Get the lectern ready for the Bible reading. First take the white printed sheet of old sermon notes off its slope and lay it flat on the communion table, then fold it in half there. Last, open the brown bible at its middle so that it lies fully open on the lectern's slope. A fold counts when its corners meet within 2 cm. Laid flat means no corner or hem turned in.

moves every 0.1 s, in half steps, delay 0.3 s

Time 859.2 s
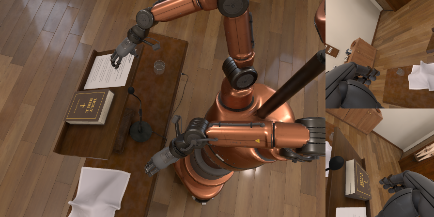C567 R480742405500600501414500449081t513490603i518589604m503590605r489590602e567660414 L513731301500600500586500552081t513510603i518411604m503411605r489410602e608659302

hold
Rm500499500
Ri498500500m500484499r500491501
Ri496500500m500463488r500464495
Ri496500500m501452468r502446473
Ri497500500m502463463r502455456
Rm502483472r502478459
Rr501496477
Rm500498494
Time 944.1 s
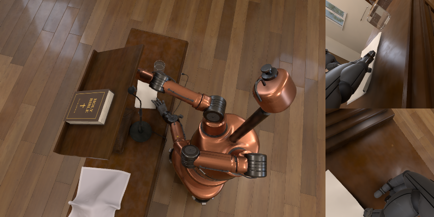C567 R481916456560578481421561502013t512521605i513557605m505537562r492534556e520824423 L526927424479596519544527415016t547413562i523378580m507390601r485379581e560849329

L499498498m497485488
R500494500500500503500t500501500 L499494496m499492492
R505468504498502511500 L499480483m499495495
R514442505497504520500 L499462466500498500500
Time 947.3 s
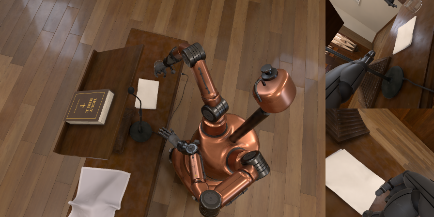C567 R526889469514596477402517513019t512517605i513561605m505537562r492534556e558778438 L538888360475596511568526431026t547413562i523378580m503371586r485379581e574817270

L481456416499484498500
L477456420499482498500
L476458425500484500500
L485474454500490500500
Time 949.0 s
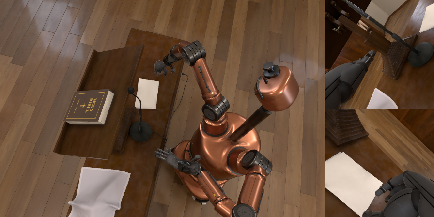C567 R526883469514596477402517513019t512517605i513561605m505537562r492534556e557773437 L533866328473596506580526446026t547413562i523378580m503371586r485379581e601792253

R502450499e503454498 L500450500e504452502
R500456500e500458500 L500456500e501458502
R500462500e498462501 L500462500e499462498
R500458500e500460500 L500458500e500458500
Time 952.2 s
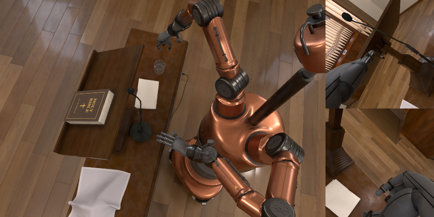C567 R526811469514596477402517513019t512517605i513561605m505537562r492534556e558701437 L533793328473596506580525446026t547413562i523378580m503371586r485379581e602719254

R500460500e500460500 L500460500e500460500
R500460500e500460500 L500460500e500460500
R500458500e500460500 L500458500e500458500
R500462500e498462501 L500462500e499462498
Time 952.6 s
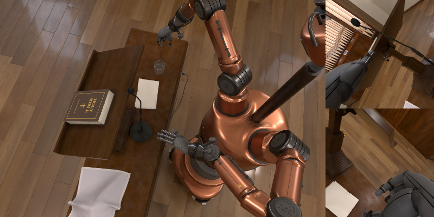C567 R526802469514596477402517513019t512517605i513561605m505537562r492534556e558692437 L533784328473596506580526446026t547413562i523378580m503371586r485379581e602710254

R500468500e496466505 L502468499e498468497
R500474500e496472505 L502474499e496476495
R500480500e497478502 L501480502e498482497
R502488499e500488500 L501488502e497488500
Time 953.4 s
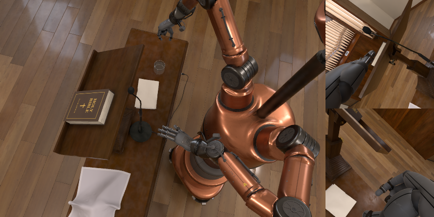C567 R526789469514596477402517513019t512517605i513561605m505537562r492534556e557679438 L533772328473596506580526446026t547413562i523378580m503371586r485379581e601697253

hold
Ri500501500
Rt500494501i501508501m499500508
Rt500485501i503516502m499506525
Rt500477499i506523499m498529539
Rt501478498i506519498m500548534
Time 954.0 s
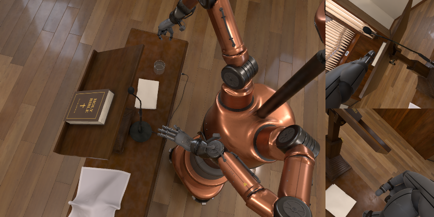C567 R526789469514596477402517513019t512517605i513562605m505537562r492534556e557678438 L533772328473596506580526446026t547413562i523378580m503371586r485379581e601697253

Ri503512497m501543518
Ri502506499m501530504
hold
Rt500499500
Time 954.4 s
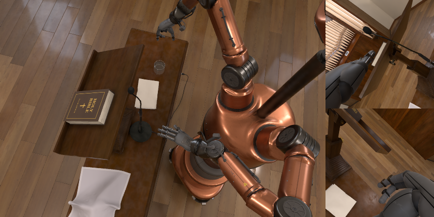C567 R526789469514596477402517513062t512497605i518583606m504559601r492534556e557678437 L533772328473596506580526446026t547413562i523378580m503371586r485379581e601697253

hold
R484478489502500499500
R459448473508502497500
R442426464512504496500
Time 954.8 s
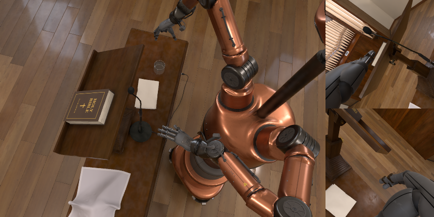C567 R526789469514596477402517513081t513490603i520589604m505589605r492534556e557678437 L533772328473596506580526446026t547413562i523378580m503371586r485379581e601697254

R438422459512504496500
R438422459512504496500
R439424463512504496500t500501500i500499500m500499500
R435428461512504496500
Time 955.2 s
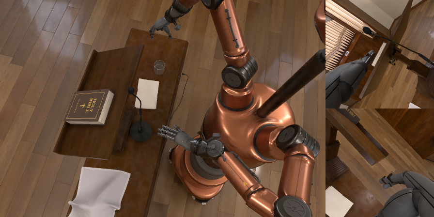C567 R519780465515597482403518515081t513490603i520589604m505589605r492534556e560671430 L533772328473596506580525446026t547413562i523378580m503371586r485379581e601697254

R432438451510504497500t500503501i500498501
R430452441507504500500i500498501m500498500
R431468432507504502500i500497501
R431484426505502504500t500503501i500496501m500498500
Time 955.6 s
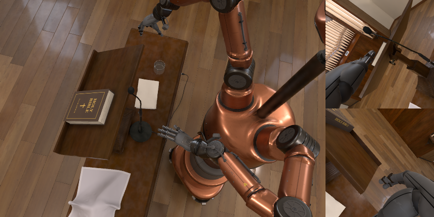C567 R505763456518598491404520520081t513490603i520588604m505589605r492534556e565664421 L533772328473596506580526446026t547413562i523378580m503371586r485379581e601697254

R432498424504502505500t500517503i500490502m500491501r500500498
R433508422502502506500t499505500i500496500m500495500r500500499
R436512423502500509500i500497499m500495500r500500501
R437514420502500509500t500496498m500496500r500500501
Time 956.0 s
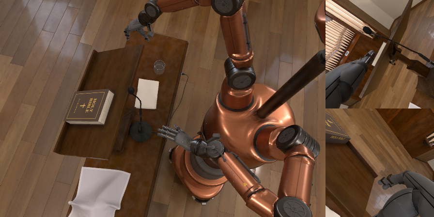C567 R490756442517598496404517523081t513493604i519585606m505587605r492534556e564662417 L533772328473596506580526446026t547413562i523378580m503371586r485379581e601697254

R437514420500500507500t500500499i500498499m500495500
R437512420500500507500t500504500i500495500m500495500
R437512420502500509500t500505500i500494500m500495500
R438512422503500508500t500505500i500494500m500495500
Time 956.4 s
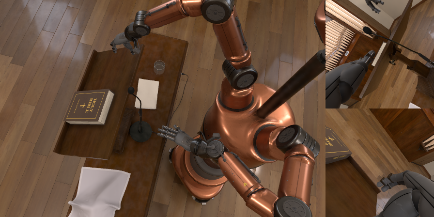C567 R475758425512599497404512524068t513499605i519580605m505580605r492534556e555665410 L533772328473596506580525446026t547413562i523378580m503371586r485379581e601697254

R438514422503500508500t500504500i500494500m500495500
R445516418502500509500t500504500i500495500m500495500
R454518417502500509500t500504500i500495500m501495500
R467520417502500509500t500504500i500496500m501495500
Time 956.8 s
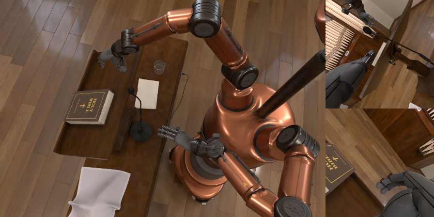C567 R460761408506600498403506524058t513503605i519574605m505574606r492534556e544669398 L533772328473596506580525446026t547413562i523378580m503371586r485379581e601697254

R477522417503500510500t500504500i500496500m500495500
R487522420503500510500t500504500i501496500
R495526418503500510500t500504500i501496500m500497500
R502528420503500510500t500504500i500497500m500497500
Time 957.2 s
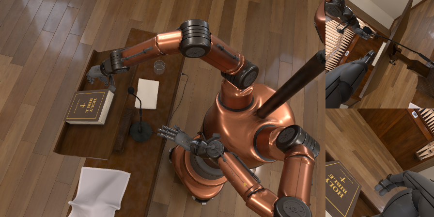C567 R450765390500600500403500524047t513508605i519568605m505568606r492534556e537675382 L533772328473596506580525446026t547413562i523378580m503371586r485379581e601697254

R505530421503500510500t500504500i500497500m500497500
R508532434502500509500t500505500
R512536450t500506499i500497500m500496499r500500499
R518542471500500503500t501514497i499493499m500493498r500500498
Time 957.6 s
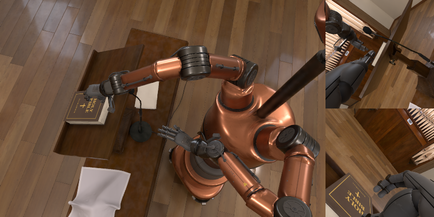C567 R448771372493600502403493523039t513512605i520563605m505564606r492534556e537681363 L533772328473596506580525446026t547413562i523378580m503371586r485379581e601697254

R523546487t500501500i500501500m500501500r500500501
R518534497r500500501
R509514498m500504501
hold
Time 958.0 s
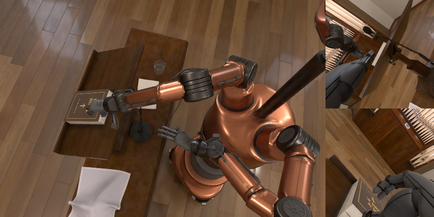C567 R450779360488599502403488523027t513520604i520559605m505559605r492534555e540688350 L533772328473596506580526446026t547413562i523378580m503371586r485379581e601697254

hold
Rt500499500
hold
hold
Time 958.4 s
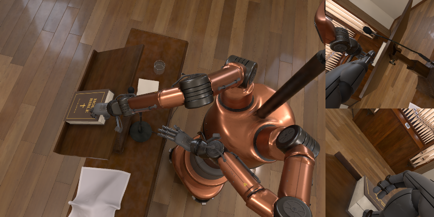C567 R452784360488599502403488523031t513518604i520562605m505562605r492534556e540691347 L533772328473596506580526446026t547413562i523378580m503371586r485379581e601697254

hold
R500498500
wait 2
R500500500
R496508501
R490516503
R486518505
R486518505
R490514503
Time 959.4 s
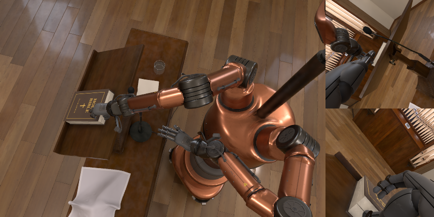C567 R451785360488599502403488523032t513517604i520562605m505562605r492534556e539691347 L533772328473596506580526446026t547413562i523378580m503371586r485379581e601697254

R491508502
R491504502
R492506503
R492506503
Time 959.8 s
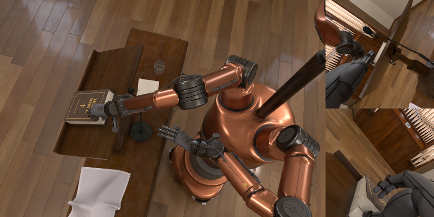C567 R448788360488599502403488523032t513517604i520562605m505562605r492534556e536695348 L533772328473596506580525446026t547413562i523378580m503371586r485379581e601697254

R491506502
hold
hold
Rt501503500
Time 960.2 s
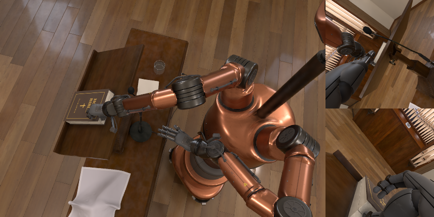C567 R447789361488599502403488523034t512515604i520562605m505562605r492534556e535696348 L533772328473596506580526446026t547413562i523378580m503371586r485379581e601697254

Rt501504500
hold
R497506502t501505500
R495506504t501506500
R495506504501502502500
R495504504t502507499
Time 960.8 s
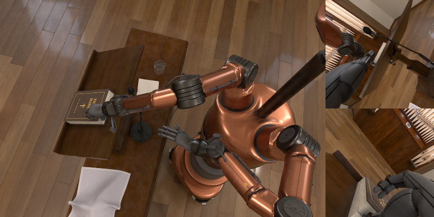C567 R446789361488599502403488523035t512514605i520562605m505562605r492534556e534697349 L533772328473596506580526446026t547413562i523378580m503371586r485379581e601697254

R495502504500502500500t502508499
R492500503498502501500t502509499
R492498503
R492498503t502511499
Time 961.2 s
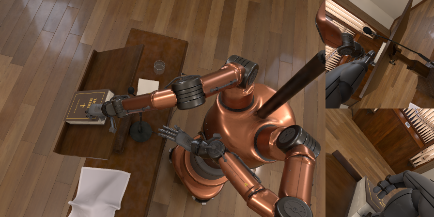C567 R446789361488599503404488524035t512514605i520562605m505562605r492534556e534697348 L533771328473596506580526446026t547413562i523378580m503371586r485379581e601697254

R492498503498502501500t501512498
R492496503
R492496503t501512498
R492496503498502501500t501512498
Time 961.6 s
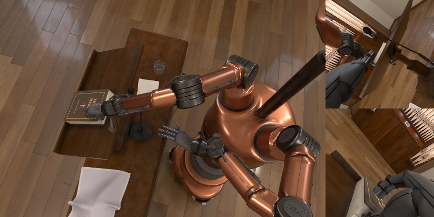C567 R446789361488599502404488525035t513514605i520562605m505562605r492534556e534697349 L533771328473596506580526446026t547413562i523378580m503371586r485379581e601697254

R491494504t501512498
R489494506498502501500t501513498
R489494506498504501500
R489492506498504501500
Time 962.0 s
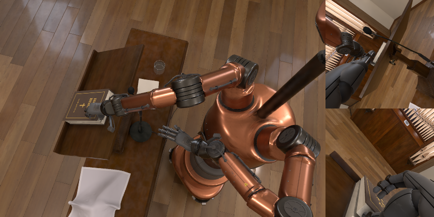C567 R445788362488599501404488526034t512515605i520562605m505562605r492534556e534696350 L533771328473596506580526446026t547413562i523378580m503371586r485379581e601697254

R488490507498504501500t502514498
R486490508497504502500
R489492506
hold
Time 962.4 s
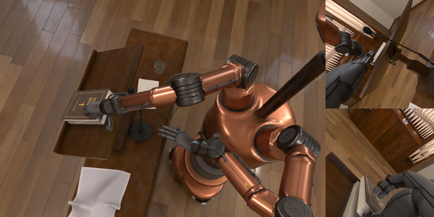C567 R444786362488599500405489529034t512516605i520562605m505562605r492534556e534696350 L533771328473596506580526446026t547413562i523378580m503371586r485379581e601697254

hold
R492502503t501513497
hold
R489496506498504501500t502514497
R486490511496506501500
R484486512496506501500
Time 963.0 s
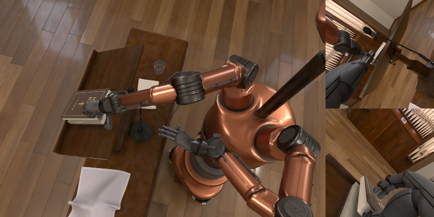C567 R443785363488599499405488530033t513516605i520562605m505562605r492534556e533695351 L533771328473596506580526446026t547413562i523378580m503371586r485379581e601697254

R482484513497508502500
R482480516495510504500
R482478519495512506500
R483474523494514509500
